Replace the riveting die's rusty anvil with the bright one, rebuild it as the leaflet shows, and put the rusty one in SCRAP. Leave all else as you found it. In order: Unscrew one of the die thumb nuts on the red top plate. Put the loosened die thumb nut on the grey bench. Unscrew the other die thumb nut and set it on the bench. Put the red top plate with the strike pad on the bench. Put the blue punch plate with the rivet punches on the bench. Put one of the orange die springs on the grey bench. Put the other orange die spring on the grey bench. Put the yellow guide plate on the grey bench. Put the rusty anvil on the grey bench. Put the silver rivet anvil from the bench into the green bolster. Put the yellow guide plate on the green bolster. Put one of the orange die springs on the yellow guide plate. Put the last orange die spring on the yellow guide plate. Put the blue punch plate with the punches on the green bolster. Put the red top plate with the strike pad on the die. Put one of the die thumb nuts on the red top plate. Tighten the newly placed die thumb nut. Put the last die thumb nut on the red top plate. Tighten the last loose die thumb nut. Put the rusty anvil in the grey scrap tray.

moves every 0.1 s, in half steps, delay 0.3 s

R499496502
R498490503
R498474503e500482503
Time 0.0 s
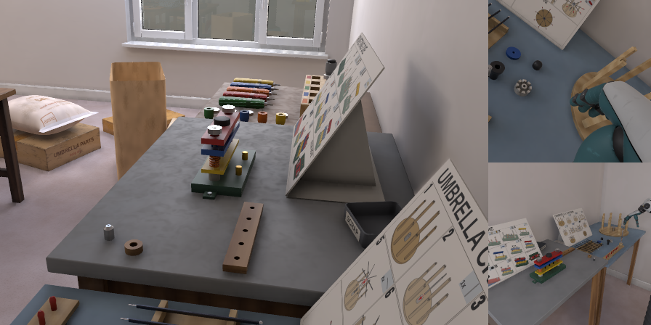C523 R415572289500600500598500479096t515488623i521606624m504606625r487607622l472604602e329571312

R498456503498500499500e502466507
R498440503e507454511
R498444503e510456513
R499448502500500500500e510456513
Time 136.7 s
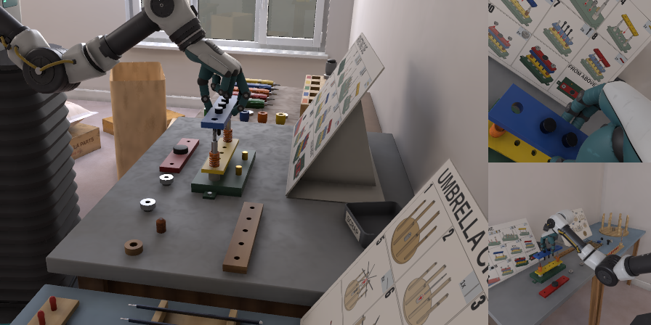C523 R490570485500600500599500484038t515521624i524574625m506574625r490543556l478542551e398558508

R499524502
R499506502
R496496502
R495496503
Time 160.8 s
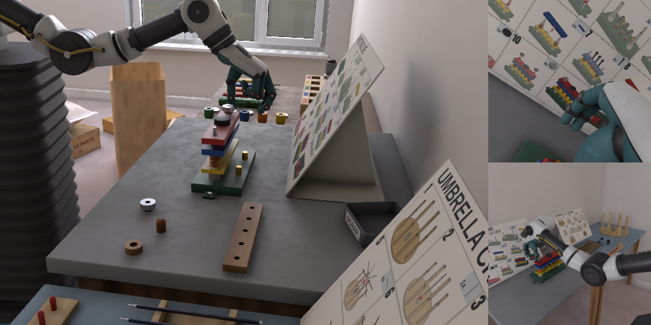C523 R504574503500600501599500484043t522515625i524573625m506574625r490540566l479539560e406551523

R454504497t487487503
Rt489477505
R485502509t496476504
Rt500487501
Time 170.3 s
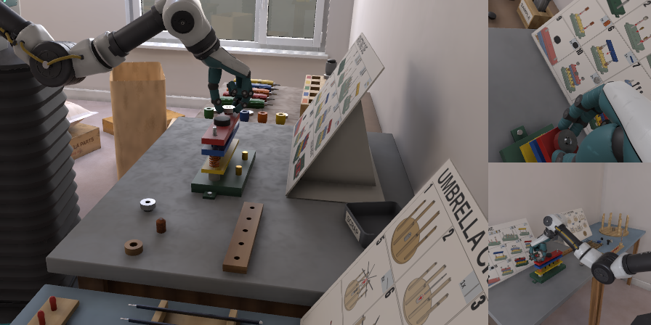C523 R493575502500600500590500543022t515528625i524564625m506565626r490540566l479539560e401555510

Rt502529489i498487496m499486494r500500497
Rt502528489r500500497l501501497
Rr500500497
Rr500500497l500500498
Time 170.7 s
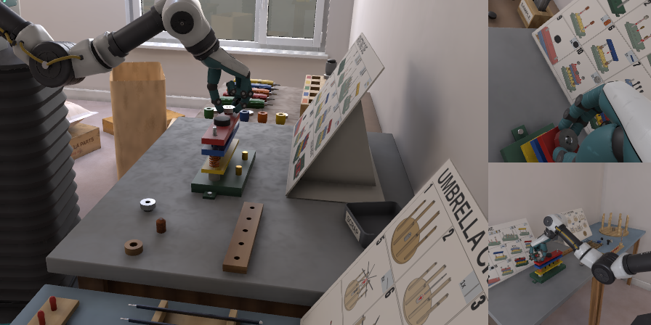C523 R492575502500600500590500543018t516531624i523563624m506565624r490540563l479539558e401556510

R500494500500512500500r500501497l500500498
R500494500500546500500
R500494503498578499500
R500494500498592499500i499489496r499501499l500501499
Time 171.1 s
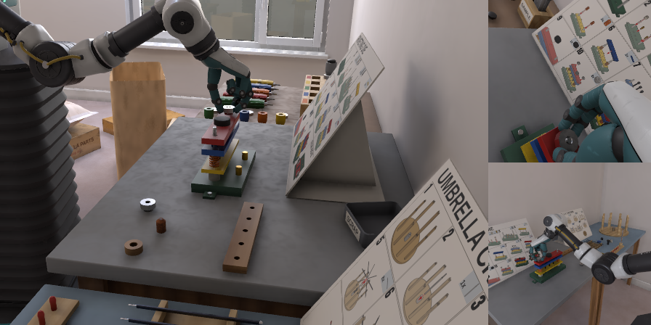C523 R492575503500600500590500543018t516531624i523562624m505564624r490540559l479540554e401555510

R501494498498586499500
R500494497498564499500t512528489i498492497m500483493l500501499
R497496500500500500500t514528489r500501499l500501499
Rt517528489
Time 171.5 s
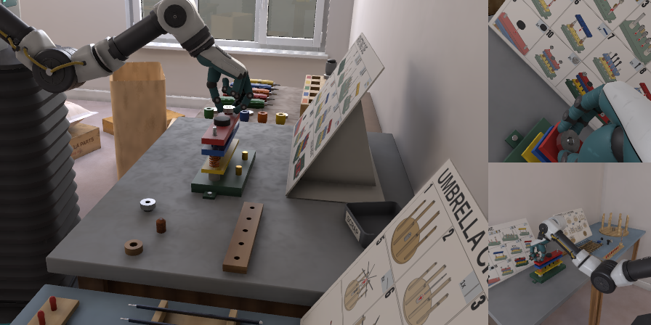C523 R492575503500600501600500499017t508531623i524560624m506566625r490541557l479540552e399561518

hold
hold
Rt516528489i497491497r500501499
Rt516527489
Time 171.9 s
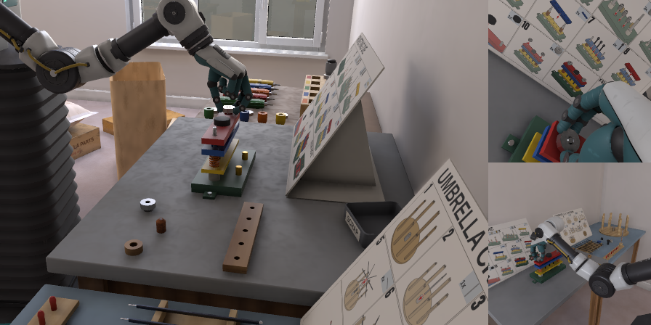C523 R492575503500600501599500486016t507532623i524560624m507566625r490542556l478541551e399561521

Rt508513496i498496498m499492497
Rt499500500i500501500m500500501r500499501
Rt499498500i500502500m500502500
Rt500496500i500505500m501504500
Rt503490500i500510500m500509499r500499502l500499502
Rt506490501i500512501r500499504l500499503
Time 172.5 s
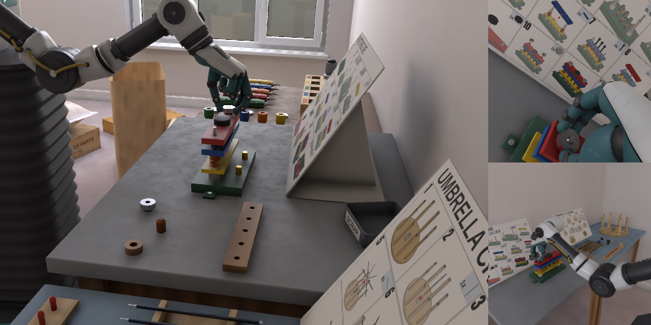C523 R492575503500600501599500486018t507531623i525560624m506567625r490543556l478542551e399561521

Rt506494501i499508501m500502500r500499503l501497504
Ri499503501r500499506l501499505
R499482504t502500500i499499500
R499460502t502499500i499500500r500500504l500500503
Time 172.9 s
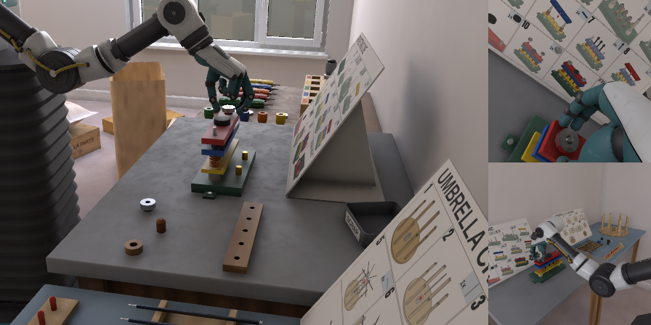C523 R492575503500600501599500485036t510522624i525571624m506575625r490541559l478541553e399561521

R486448479t501499500
R467456445i500501500r500500502l500500502
R451472420
R446484411
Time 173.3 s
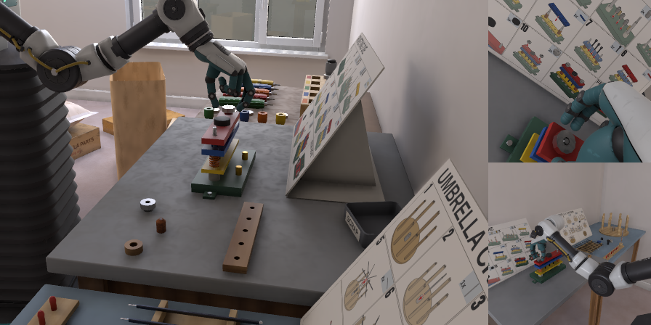C523 R492572503500600501599500485038t514520624i524573625m507574625r490540564l479539558e400560521

R447490409500502500500
R446492408
R446496411
R446500408
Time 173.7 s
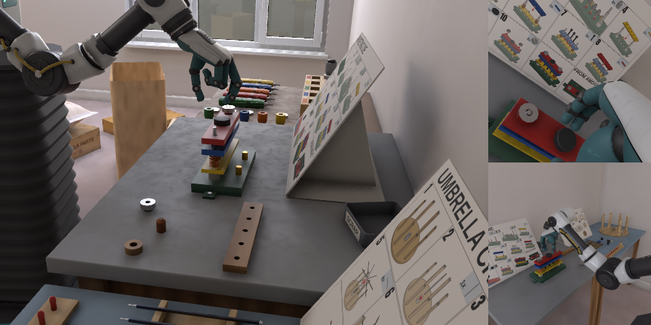C523 R484566488500600501599500485040t515519624i524574625m507574625r490540566l479539560e396561507

R447508409497502500500
R447518412
R451536420
R455550425
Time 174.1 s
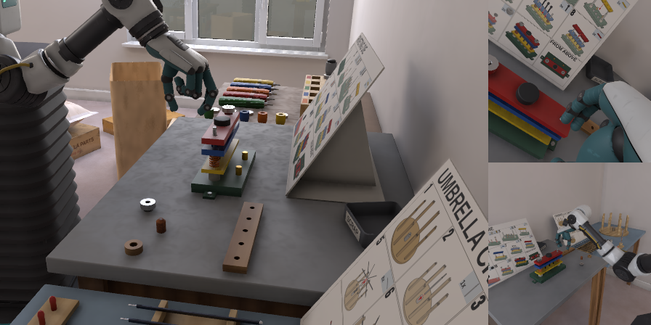C523 R474566471500600501599500484040t515519624i524574625m507574625r490540566l479539560e383560487

R463568440
R471584453
R481584472
R490574487
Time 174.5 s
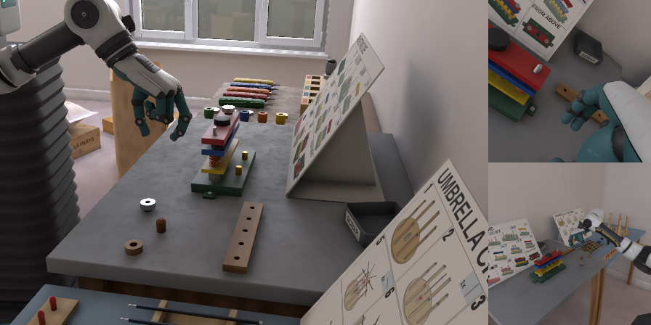C523 R463573451500600500599500483040t515519624i524574625m507574625r490540566l479539560e367556470

R495550496
R497520500
hold
R498496503
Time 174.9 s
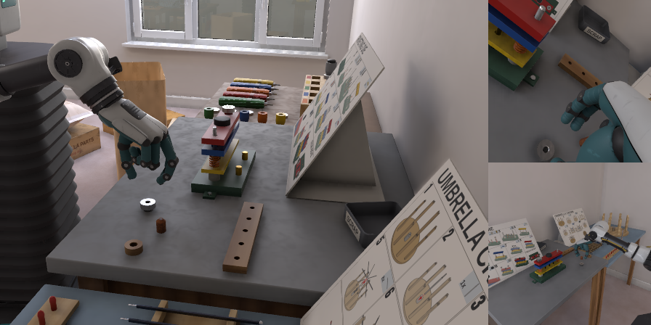C523 R459591443500600500599500483040t515519624i524574625m507574625r490540566l479539560e359558468

hold
hold
hold
R499494504
hold
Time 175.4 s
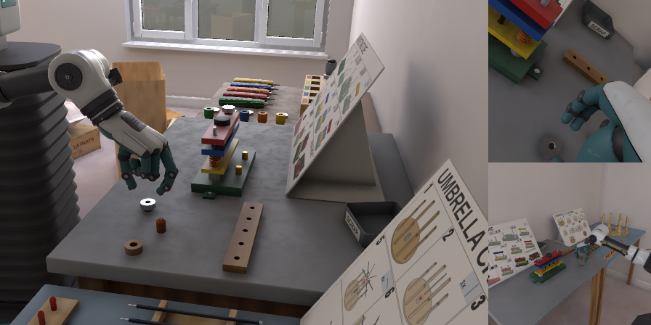C523 R459594443500600500599500483040t515519624i524574625m507574625r490540566l479539560e358560469

hold
R496498502t500501500
R493512502t501503500i500499500m500499500r500500499l500500499
R492528504t501508499i500497500m499496499r500500498l500500498
R495538503t500502500i500499500m500499500r499500500l501500500
R498536503t500498500m500501500r500500501
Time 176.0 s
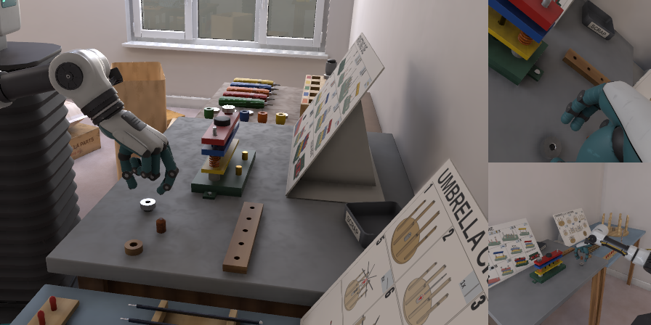C523 R459594444500600500599500483040t515519624i524574625m507574625r490540566l479539560e358560469

R498522503l500500501
hold
hold
Rt500505500i500495500m500495500
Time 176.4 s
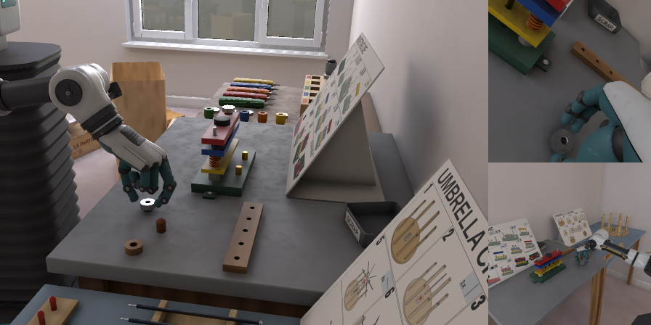C523 R458601444500600500599500483034t515523624i524573625m506572625r490540566l479539559e358562471

Rt500501500i500499500m499500500
Rt500506500i500498500m500498500r500500499l500500499
Rt500503500i500496500m500496500r499500500l501500500
Ri500496500m500496500
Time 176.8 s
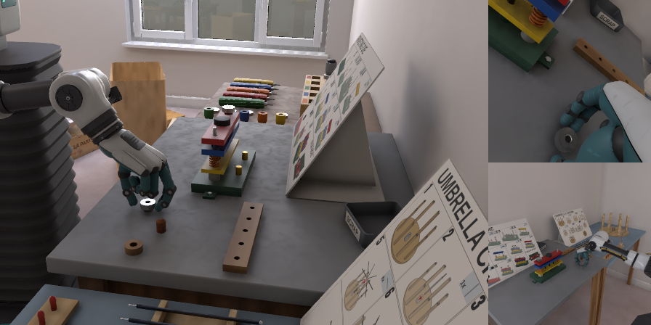C523 R458603444500600500599500483032t515523624i524571625m506571625r490540566l478539560e357563471

Rt500503500i500496500m500496500
Ri500496500m500495500
Rt500503500i500496500
Rt500501500i500499500m500500499
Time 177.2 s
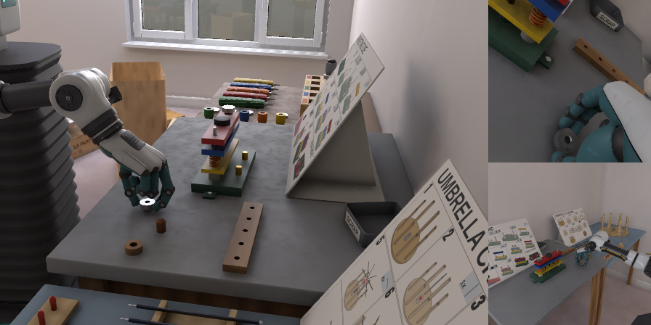C523 R458603444500600500599500483026t515526624i524567625m506568625r490540566l479539560e357563471

Rt500507498i500498499m500498499r500501498l500500499
Rt501513496i499496498m500496498r501500497l500500497
Rt501513496i499495498m500494498
Rt501512497i499493499m500493498r500500497l501501497
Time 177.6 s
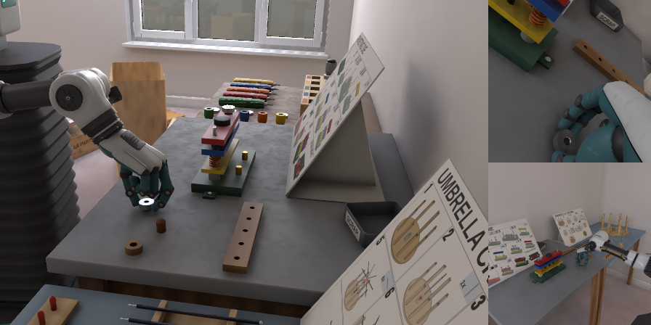C523 R458602444500600500599500483023t515527624i524565625m506566625r490540566l479539560e357563471

Rr500500497
Ri499493498r500500497l501501498
Rr500500497l500500498
hold
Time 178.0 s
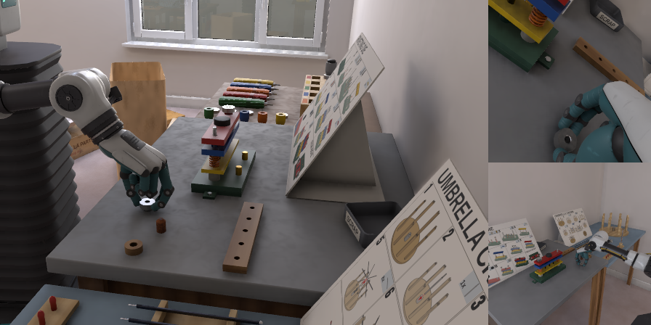C523 R458603444500600500599500483020t516530623i524565625m506565625r490540562l479540556e357563471

R499492502r500501497l500500498
R499472502
R499444502
R500412503r499501499l500501499
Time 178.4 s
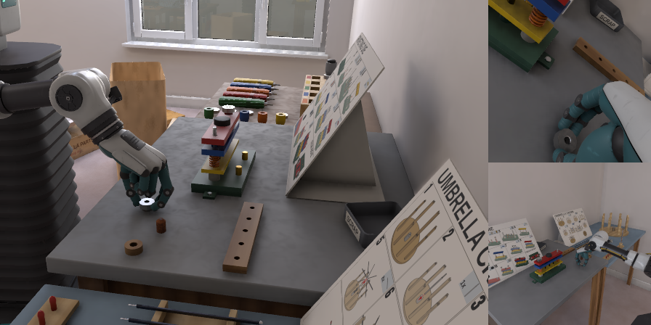C523 R458603444500600500599500483020t515529624i524564625m506565625r490540559l479540554e357563471

R504392508
R513382516
R526386526r500501499l500501499
R544404541
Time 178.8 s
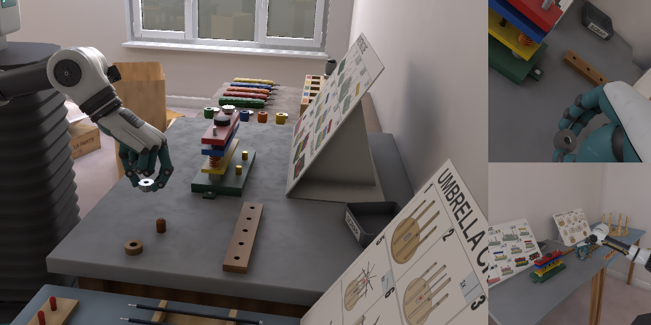C523 R458590444500600499599500483020t515529624i524564625m506565625r490541557l479541552e357559468

R563424556
R576454568
R584478575
R583498576
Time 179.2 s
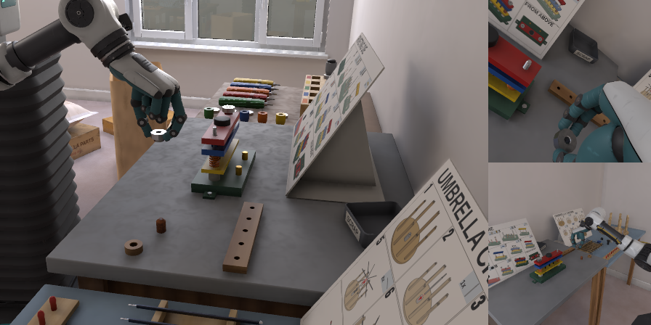C523 R465569450500600500599500483020t515529624i524564625m506565625r490542556l478542551e368555470

R572506567
R545514543
R514514514
R497510500
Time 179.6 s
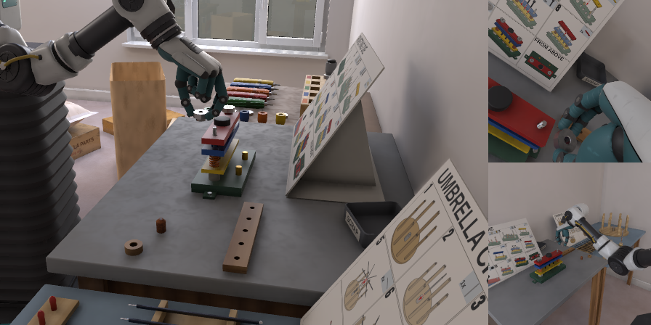C523 R483566465499600500599501483020t515529624i524564625m506565625r490542556l478542551e391555489

hold
hold
hold
R499504504
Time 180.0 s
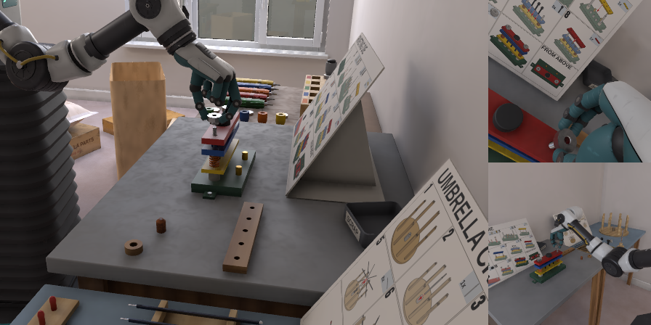C523 R487569468500600500599500483020t515529624i524564625m506565625r490542556l478542551e395554496

R500512503
R499518502
R499518502
hold
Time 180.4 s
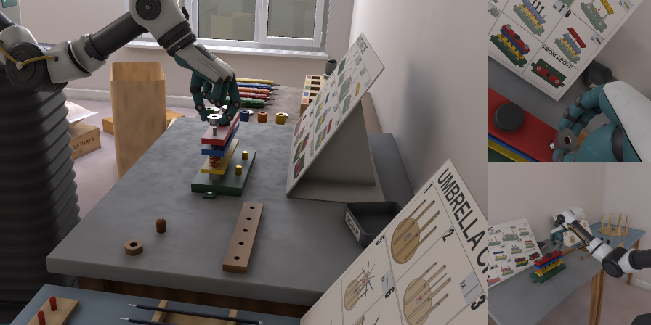C523 R487570468500600500599500483020t515529624i524564625m506565625r490542556l478542551e395555496

hold
R498496503
hold
Rt501509498i499496499m500496498r500501500
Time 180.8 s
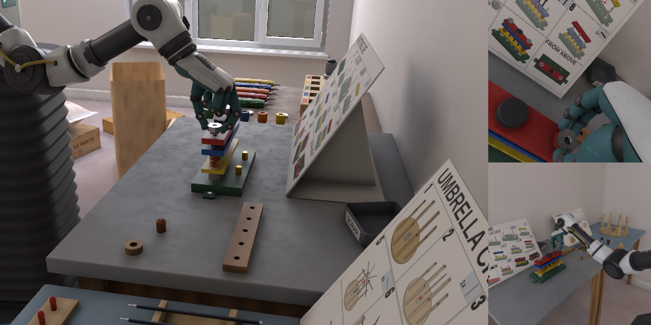C523 R487573468500600500599500483020t515529624i524564625m506565625r490542556l478542551e394556496

Rt500503500i500499500m500498500r500501500
Rt500499500i500501500m500501500r500499500
Rt500497500i500503500m500503500r500499500
Rt500495500i500505500m500505500
Rt500493500i500507500m500508500r500499504l501498502
Rm500506500l500499503
Rm500503500r500499507l501498505
R502496504l500499503
R524496512m500499500r500500504
